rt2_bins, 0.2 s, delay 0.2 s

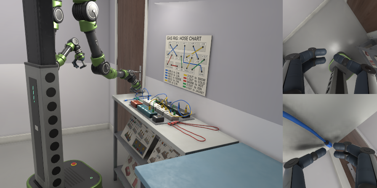R 684 -94 865, 57 40 -72, -30 91 28, 16, tips 0 -17 130, 12 16 130, -12 16 130. L 358 341 1059, 11 33 -94, 48 -84 -24, 16, tips 0 17 130, 12 -16 131, -12 -16 130. Base. Camera -699 -1442 1334, 71 66 -24, 69 -72 3

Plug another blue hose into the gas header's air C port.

0 128 128 127 128 128 128 223 128 128 128 128 128 128 128 128 128 128 128 128 128 128 128 222 128 128 128 128 128 128 128 128 128 128 128 128
